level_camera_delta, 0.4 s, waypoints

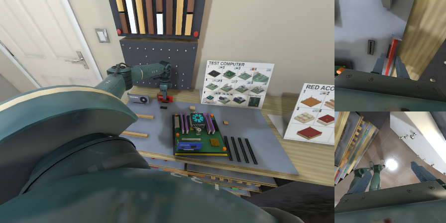R 503 331 -125, 0 100 0, 69 0 -72, 110. L -14 478 645, 0 100 0, 15 0 99, 30. Base. Head 46 44. Camera 547, 0 70 71, 100 0 0

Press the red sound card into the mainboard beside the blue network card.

R500500500 L500500500500500500470 B500500500 E499500
